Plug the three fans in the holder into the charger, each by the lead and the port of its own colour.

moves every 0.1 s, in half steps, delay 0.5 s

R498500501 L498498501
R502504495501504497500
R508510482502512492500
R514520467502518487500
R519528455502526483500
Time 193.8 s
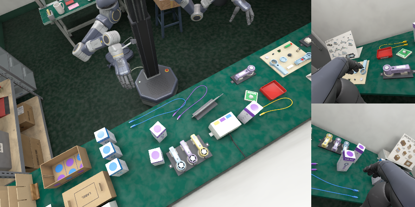C564 R443693383512599492520490403096t515488623i521606624m504606625r487607622l472604602e364682432 L616699486504596474419518556096t515512623i521394624m504394625r487393622l472396602e554715541

R523532451500530479500
R524532448497530479500e530528493
R525534445497530479500e530524493
R525534445497528479500
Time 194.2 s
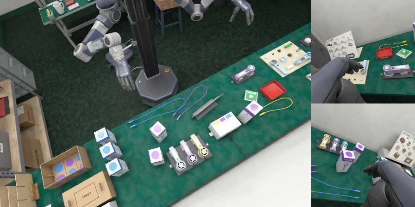C564 R444694380515599492514490401096t515488623i521606624m504606625r487607622l472604602e365683432 L616699486504597474419518556096t515512623i521394624m504394625r487393622l472396602e555715541

R526536443496528480500
R527536440496530480500
R528538439496530480500e546522489
R530538438496530480500e548516488
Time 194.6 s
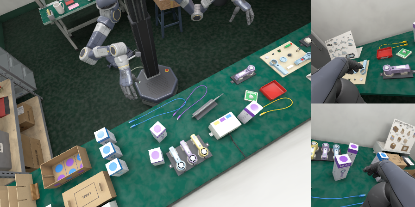C564 R450701368528595488490490401096t515488623i521606624m504606625r487607622l472604602e371689430 L616699486504597474419518556096t515512623i521394624m504394625r487393622l472396602e555715541

R530538438495530478500e552514487
R530538438495530478500e554512486
R530540438494530481500e559510486
R530540438493530479500e563504486
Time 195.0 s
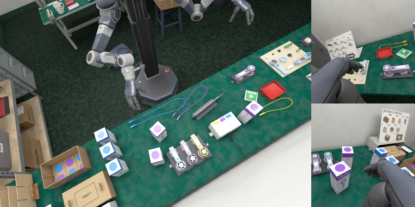C564 R457709355539590479467492406096t515488623i521606624m504606625r487607622l472604602e380695428 L616699486504597474419518556096t515512623i521394624m504394625r487393622l472396602e554715541

R528536444492528481500
R523528454492524486500
R516520466492518489500
R510512476493512492500
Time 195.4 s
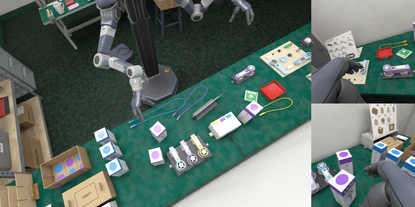C564 R464718340546582466446496416096t515488623i521606624m504606625r487607622l472604602e391698425 L616699486504597474419518556096t515512623i521394624m504394625r487393622l472396602e554715541

R505506488497508495500
R501500497
hold
hold
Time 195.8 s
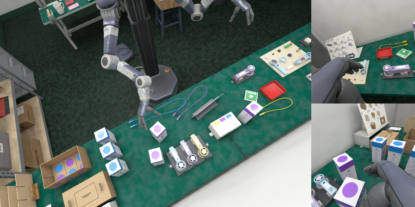C564 R470726328548574453431499428096t515488623i521606624m504606625r487607622l472604602e404699423 L617699486504597474419518556096t515512623i521394624m504394625r487393622l472396602e554715541

hold
hold
hold
R496498500
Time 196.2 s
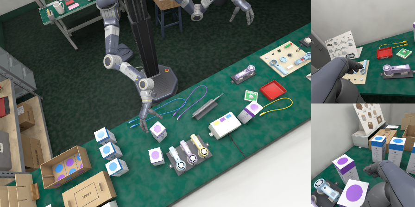C564 R471727325548571449427500431096t515488623i521606624m504606625r487607622l472604602e408699422 L616699486504597474419518556096t515512623i521394624m504394625r487393622l472396602e554715541

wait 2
R498500501
R503508496
R507520492
R511534487498500501500
R514540483
R514538483
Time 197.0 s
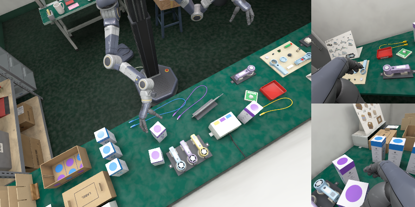C564 R471727325548571449427500431096t515488623i521606624m504606625r487607622l472604602e408699422 L616699486504597474419518556096t515512623i521394624m504394625r487393622l472396602e554715541

R511530487
R507522492
R503514496
R500506500
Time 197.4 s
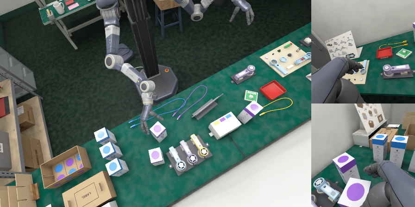C564 R473732323548571449427500431096t515488623i521606624m504606625r487607622l472604602e411698422 L616699486504597474419518556096t515512623i521394624m504394625r487393622l472396602e554715541

R498500501
hold
hold
Rt500504501i500496501m500496500r500496500l500497502
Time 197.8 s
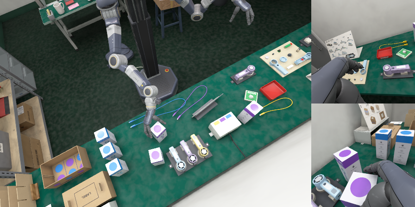C564 R476739319548571449427500431096t515488623i521606624m504606625r487607622l472604602e418697422 L617699486504597474419518556096t515512623i521394624m504394625r487393622l472396602e554715541

Rm500495500r500495500
Ri500495501m500495500r500495500l500497502
Rt500507500i500494500m500495500r500495500l500496502
Rt500506500m500495500r500495500
Rt500506500i500496500m500495500r500495500l500497502
Rt500505500i500495500m500495500r500495500
